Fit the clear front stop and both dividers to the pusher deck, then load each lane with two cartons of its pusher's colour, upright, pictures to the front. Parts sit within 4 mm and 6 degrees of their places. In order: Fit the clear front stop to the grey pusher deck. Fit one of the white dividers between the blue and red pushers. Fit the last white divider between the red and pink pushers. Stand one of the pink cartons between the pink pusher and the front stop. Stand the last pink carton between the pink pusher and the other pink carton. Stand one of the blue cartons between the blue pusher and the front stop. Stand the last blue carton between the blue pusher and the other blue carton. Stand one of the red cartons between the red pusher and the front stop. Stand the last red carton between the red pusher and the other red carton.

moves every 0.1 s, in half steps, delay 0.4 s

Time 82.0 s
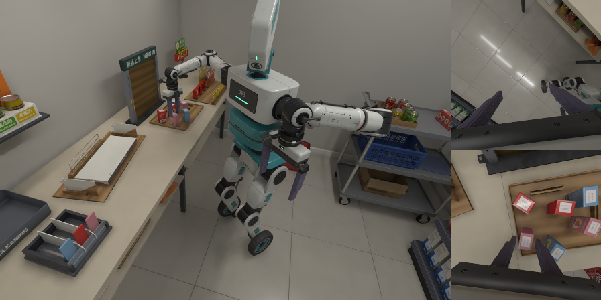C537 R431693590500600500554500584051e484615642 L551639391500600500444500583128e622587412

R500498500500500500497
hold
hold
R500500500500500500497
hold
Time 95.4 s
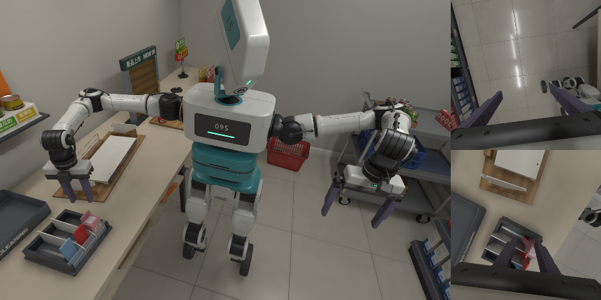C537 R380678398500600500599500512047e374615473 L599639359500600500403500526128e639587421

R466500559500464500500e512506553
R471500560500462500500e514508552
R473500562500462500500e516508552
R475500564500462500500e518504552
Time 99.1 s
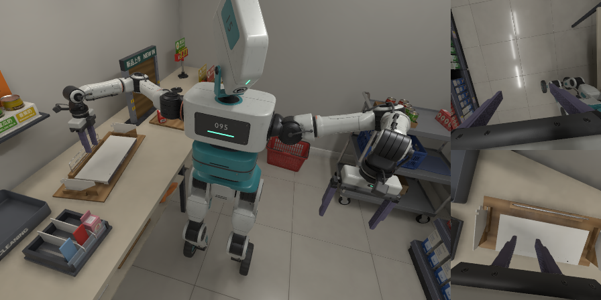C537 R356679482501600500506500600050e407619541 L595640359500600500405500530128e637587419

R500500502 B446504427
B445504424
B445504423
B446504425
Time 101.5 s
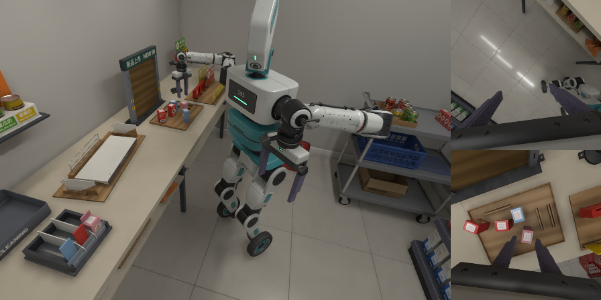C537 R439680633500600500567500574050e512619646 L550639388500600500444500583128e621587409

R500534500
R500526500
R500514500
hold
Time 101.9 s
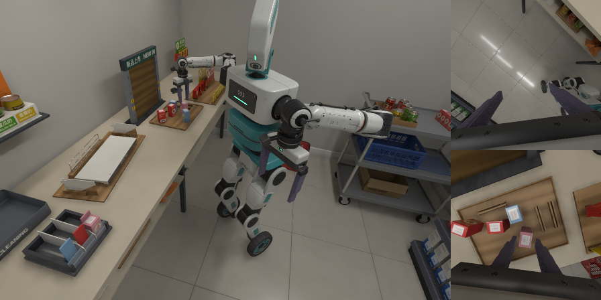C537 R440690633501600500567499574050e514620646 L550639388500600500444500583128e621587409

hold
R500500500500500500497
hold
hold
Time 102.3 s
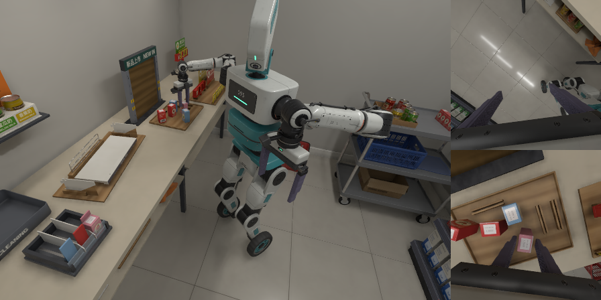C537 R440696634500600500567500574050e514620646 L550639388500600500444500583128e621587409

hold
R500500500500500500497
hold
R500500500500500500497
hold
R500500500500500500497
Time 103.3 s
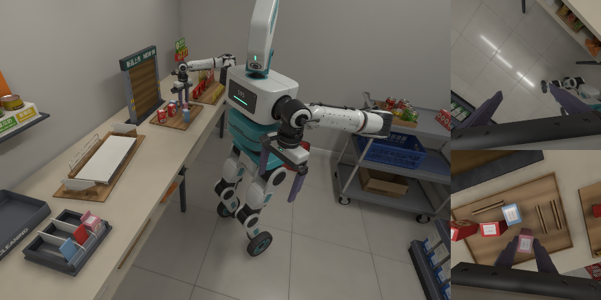C537 R440696634500600500567500574041e514620646 L550639388500600500444500583128e621587409

hold
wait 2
R500488500
R500472500
R500448500e502500500
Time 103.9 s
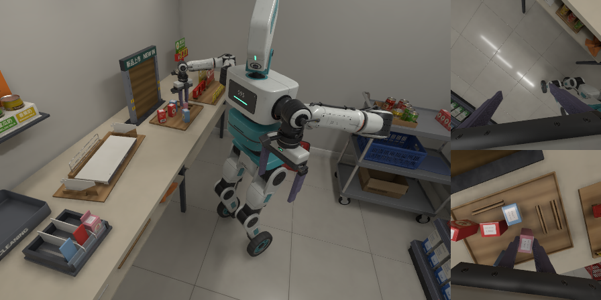C537 R440696634500600500567500574035e514620646 L550639388500600500444500583128e621587409

R500424500
R500408500
R497404494500498500500
R481416473500490500500e472462501 Le500502500
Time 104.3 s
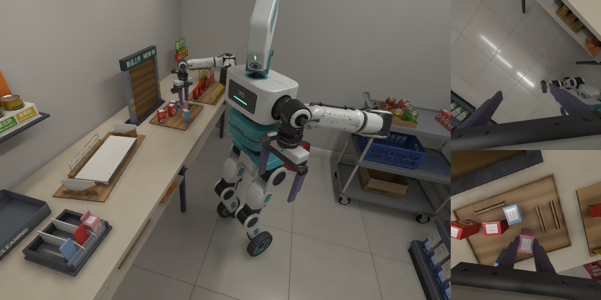C537 R440690634500600500567500574035e514620646 L550639389500600500444500583128e621587409

R463436452502480502500e455448498
R449464432504472501500
R441486421504466501500
R438494418504464501500
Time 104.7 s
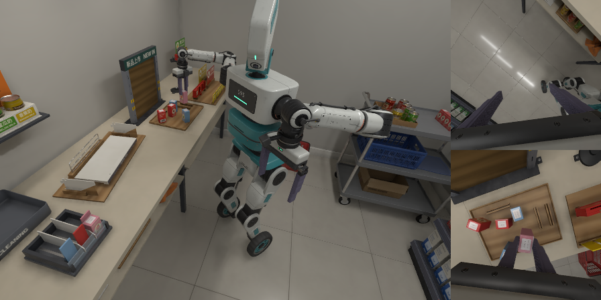C537 R440672633500600500566500575035e514617646 L550639389500600500444500583128e621587409

R440494418505466503500
R446494415505466503500
R451494413507464503500
R459494412506464501500
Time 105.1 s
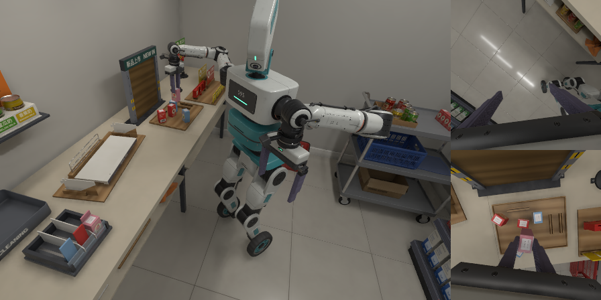C537 R428665617499600503548498588035e500610645 L550639389500600500444500583128e621587409

R469496410506464501500
R475496411506464501500
R481494408504466501500
R487494407506466499500
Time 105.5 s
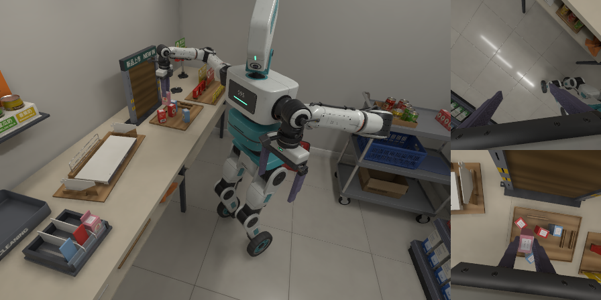C537 R417664599496600507523494597035e481611639 L550639389500600500444500583128e621587409

R493494406506464499500e436506443 Le500500500
R499496405506464501500
R503496406506466501500
R507498405508466499500
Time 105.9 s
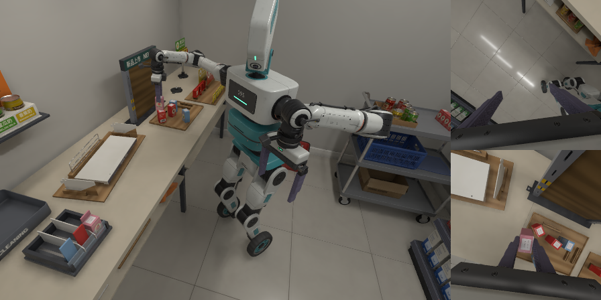C537 R412663579494599510497489599035e464614630 L550639389500600500444500583128e621587409

R507496405508466497500e450496426
R510496409506468497500e460482428 Le502498500
R512498421506472499500e470474436
R510498443504478499500e482478457
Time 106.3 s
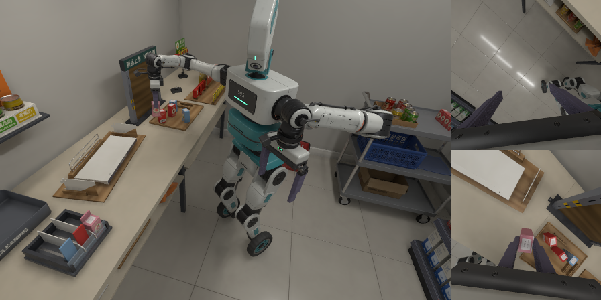C537 R411662555491599515467483593035e447616612 L550639389500600500444500583128e621587409

R506498464502486500500e488486470
R501498486e496492489
hold
R500500502
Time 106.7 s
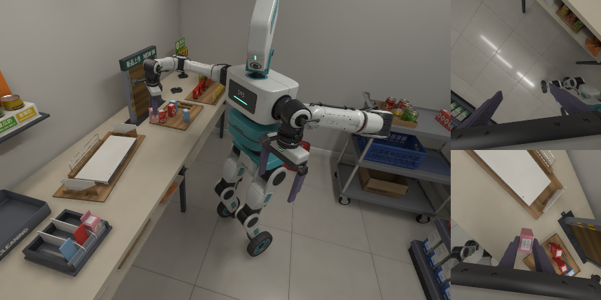C537 R413662540489598517449480584035e441613600 L550640388500600500444500583128e621587409

hold
B501500501
B505500506
B512500517
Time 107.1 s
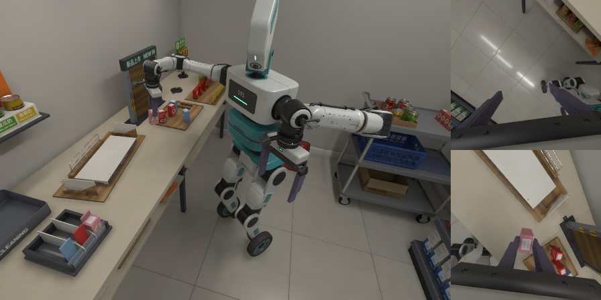C537 R414662537489598517446479582035e439611596 L550640389500600500444500583128e621587409

B520501529
R499500494 L500502498 B528501541
L502502498 B536501551
B542502559
B547503566
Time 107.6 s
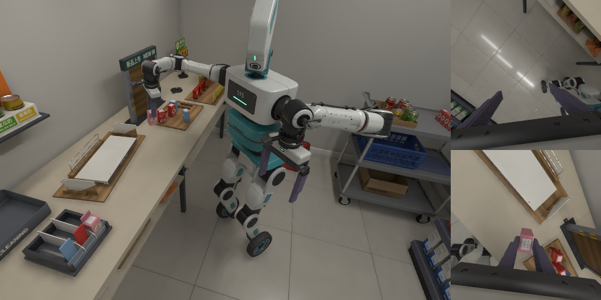C537 R411662530488598516443480580035e432611588 L552639387500600500441500581128e623587410

B550504572
R502498498 L502500500 B552504575
B553504576
R500498498500498500500 B553503576
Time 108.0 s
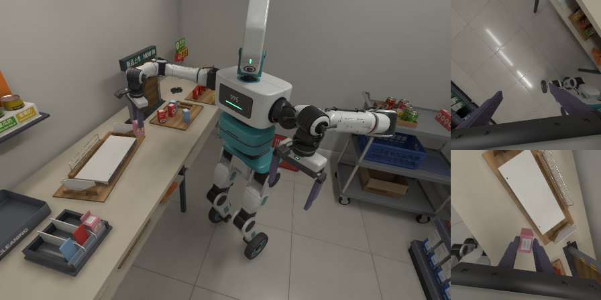C537 R401662501486598515433480571035e416611565 L560639379500600500431500572128e627588411

B551503574
B548503569
R502498502 B543503562
B537502553
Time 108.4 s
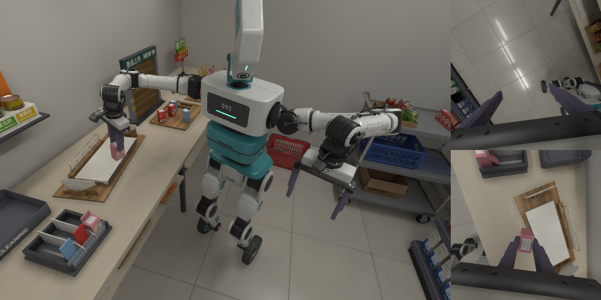C537 R393662446483598511417480552035e389611504 L578639368500600500415500552128e635588417

R501498504 B531502544
L500500502 B523501534
L500500500 B515500522
R499498504 B507500510
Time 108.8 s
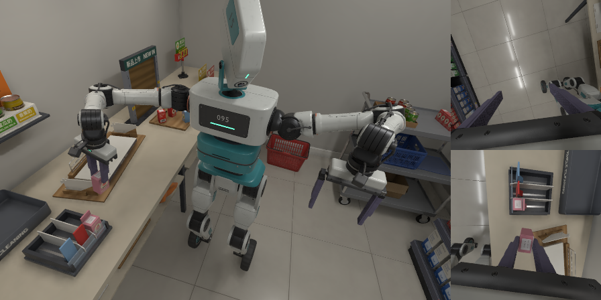C537 R395662405481598508409480535035e382611469 L592639363500600500407500536128e638588420

L498498502
hold
R500500500500502500500 L500500500
hold
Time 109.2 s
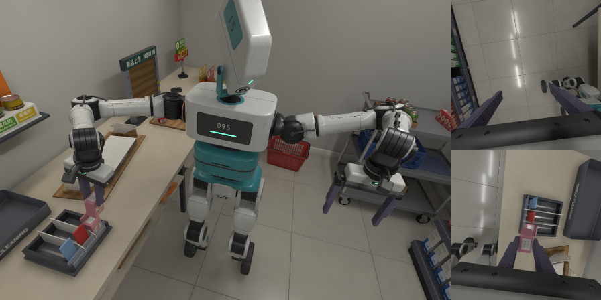C537 R401662382480598506405480525035e381611444 L601640361500600500403500525128e641588423

R500500500
hold
hold
hold
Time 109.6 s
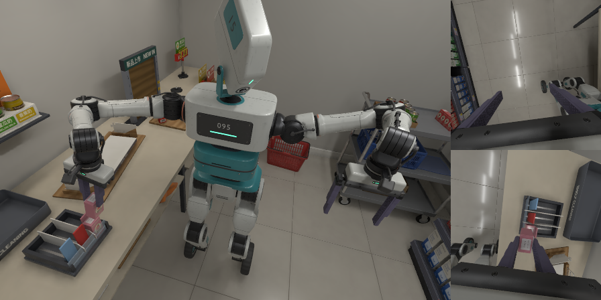C537 R401662382480598506405480525035e381611444 L601639361500600500403500525128e641587423

R496510501
R492524501500498502500
R481534506
R469538508
R459526512498500500500
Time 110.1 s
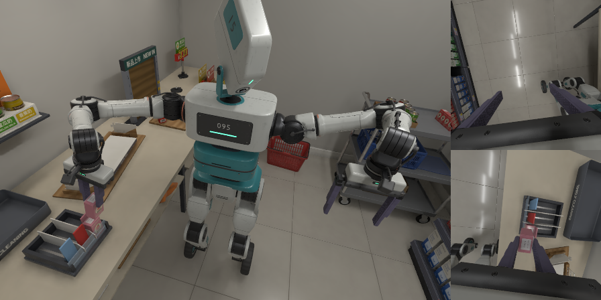C537 R401662382481598506406480526035e381611444 L601639361500600500403500525128e640587423

R455510512
R454500513
R454500513
R453506511
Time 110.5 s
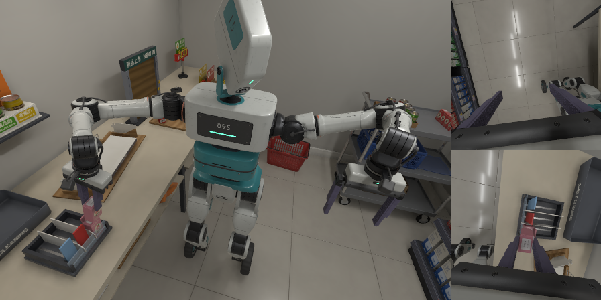C537 R396670383480598506405479525035e379614449 L601639361500600500403500525128e640587423

R457516510
R469530508
R483544505
R489550504
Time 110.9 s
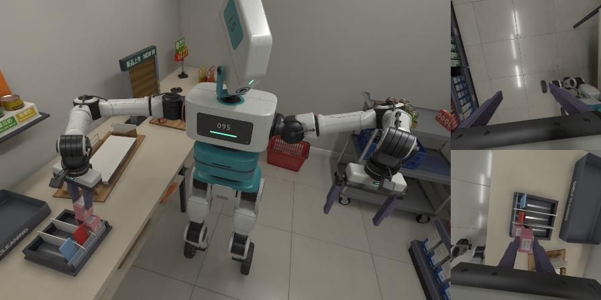C537 R386670386480598505405480525035e378614455 L601639361500600500403500525128e640587423

R491550504
R491546504500500498500
R492540501499500494500
R494532501498500490500
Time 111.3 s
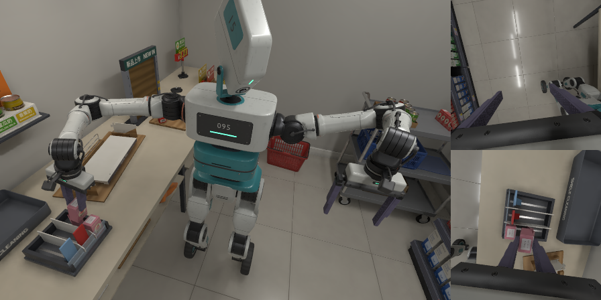C537 R381678387480598505405480525035e377616457 L601639361500600500403500525128e640587423

R498526500495500487500
R498524500495500485500
R496522501495500485500
R498520500495500487500
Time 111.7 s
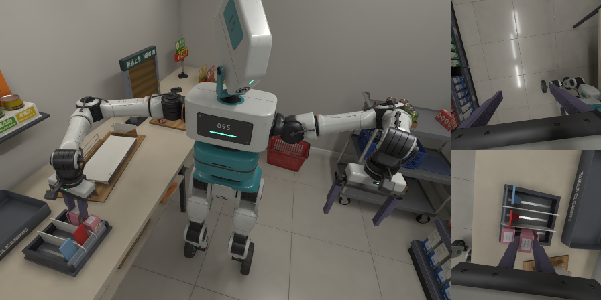C537 R379686388483598505405482525035e377618459 L601639361500600500403500525128e640587423

R500516500498500488500
R498510500499500492500
hold
hold
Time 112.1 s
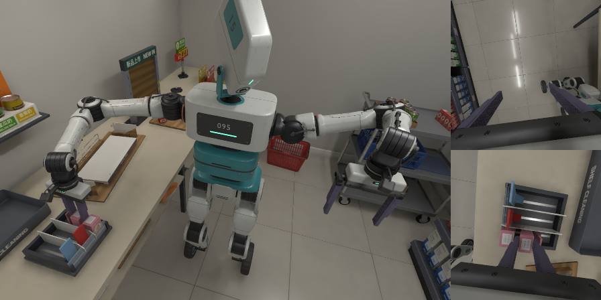C537 R378691388494600501404493526035e376619462 L601639361500600500403500525128e640587423

hold
R500502500500500500507
hold
hold
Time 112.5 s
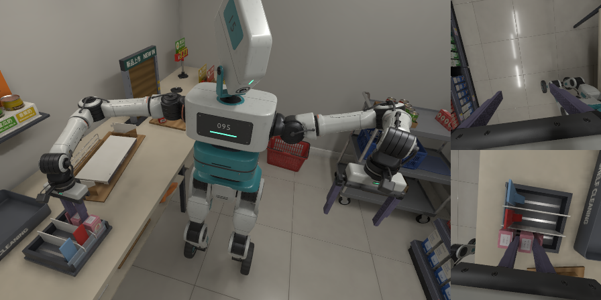C537 R378693388499600500403499526035e376620463 L601639361500600500403500525128e640587423

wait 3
R500494500
R500484500
R500470500
R502460500
R509466496
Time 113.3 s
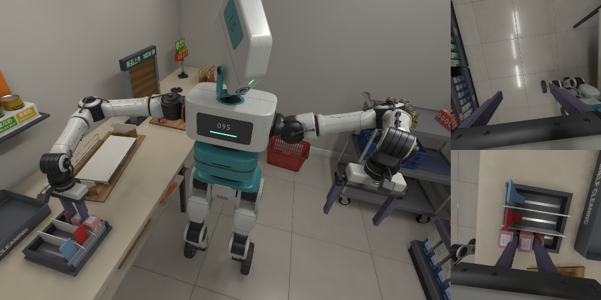C537 R378694388499600500403499526042e376620463 L601639361500600500403500525128e640587423

R523480494
R533484490
R535478490
R524468500500504500500
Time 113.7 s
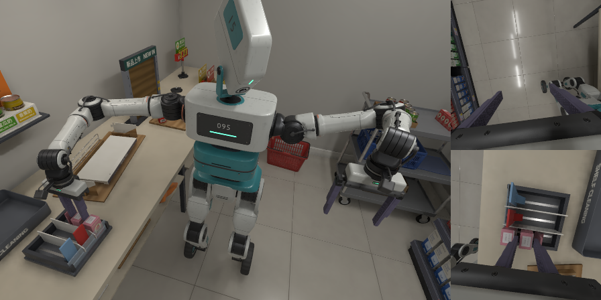C537 R379689388500600500403500526042e376619463 L601639361500600500403500525128e640587423

R505458517500514500500
R494464534500524500503
R488482543500532500500
R484498548500536500505
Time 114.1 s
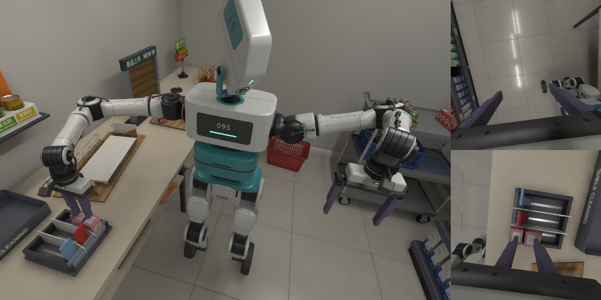C537 R385684386500600500403500526042e376618461 L601639361500600500403500525128e640587423

R485502550502538500500
R485502552502538498500
R485502552500538498500
R487502553500538500500
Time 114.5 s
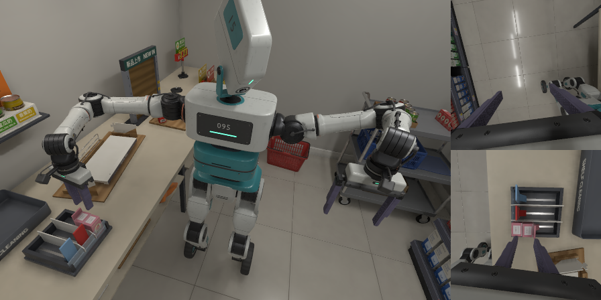C537 R384677394499600499410500545047e376616470 L601639361500600500403500525128e640587423

R490500555500538500500
R492500554500536500504
R494502556502536500500
R496502558502538500500
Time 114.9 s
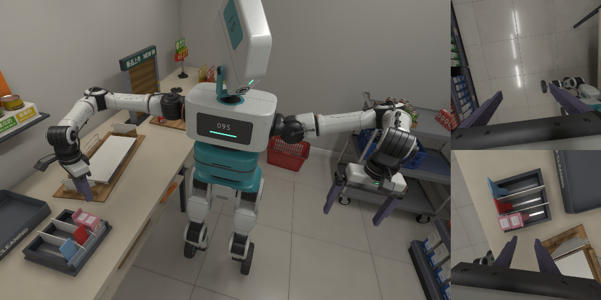C537 R381678404500600500425500566047e376616479 L601639361500600500403500525128e640587423

R497500560500538500500e517500558
R499500559500536498500e519502560
R499502561500536498500e525500558
R501502561500538500500
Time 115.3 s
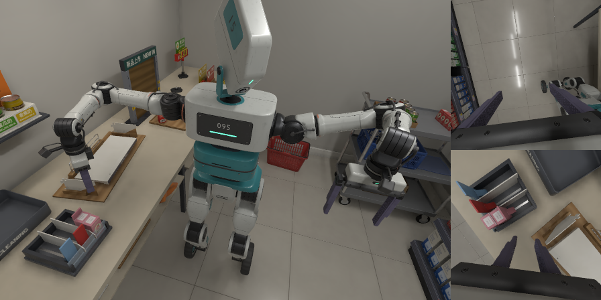C537 R379678417499600500449500586051e379614494 L601639361500600500403500525128e640587423

R501502563502538500500
R503500562502536500500
R504502564500536500500
R504502566500538500500e543502557
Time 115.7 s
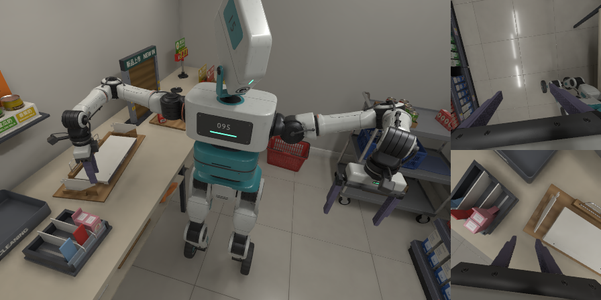C537 R379678431500600499476501597051e385614507 L601639361500600500403500525128e640587423

R504500566502538498500
R504500556502532498500
R504500542500524500500
R503500526500514500500
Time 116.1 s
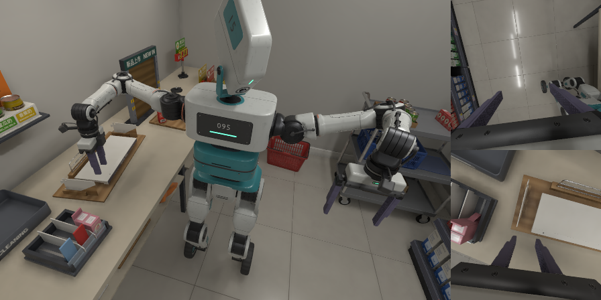C537 R379679443499600500500500600051e391613517 L601639361500600500403500525128e640587423

R500500510502506500500
hold
R500502500500500500500
hold
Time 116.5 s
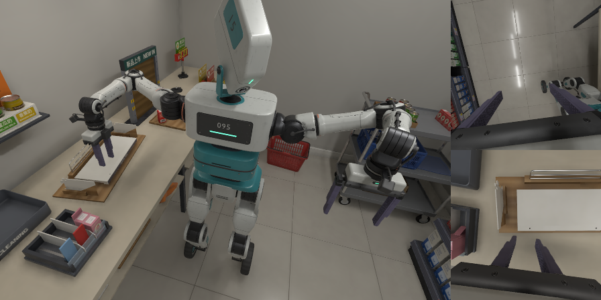C537 R381679455500600500525500597051e400613527 L601639361500600500403500525128e641587423

R500500500
B498500497
B492500489
B482500477
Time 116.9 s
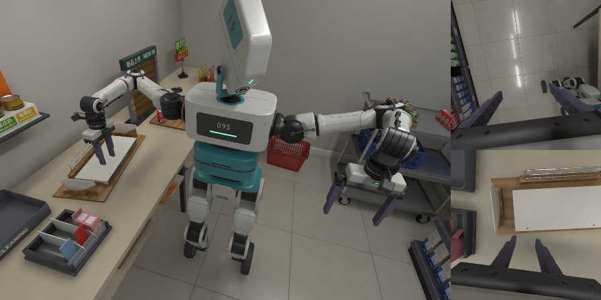C537 R381679456500600500527500596051e401612528 L601639361500600500403500525128e641587423

L498498502 B473501464
R501498506 B465502453
B458502444
R500500502 L500500500 B452502437
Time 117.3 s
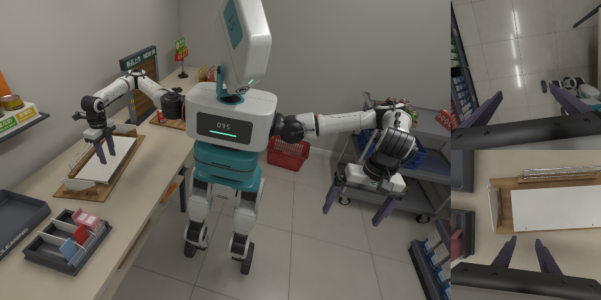C537 R381679461500600500529500596051e404612536 L599640361500600500404500527128e640587422

B448503430
R500500502 B445504426
B444504424
B444504424
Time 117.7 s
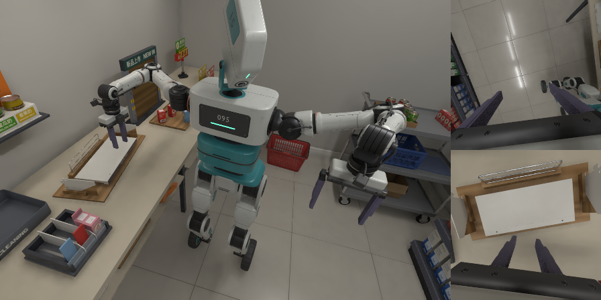C537 R386679491500600500541500591051e417612560 L589640364500600500408500539128e637587420

B445504426
B448504431
B453503437
B459502445
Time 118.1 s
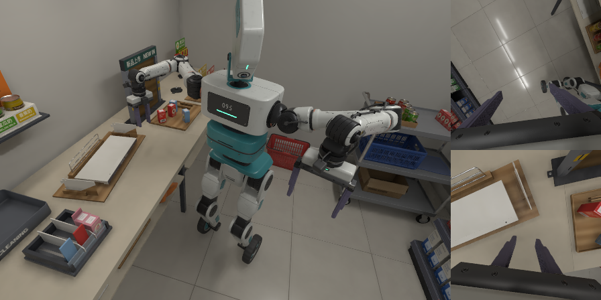C537 R402679542500600500560500580051e448612601 L573639373500600500419500558128e632586416

B466502454
B474501465
R499500496 B483500476
R497500496 L500502498 B492500488
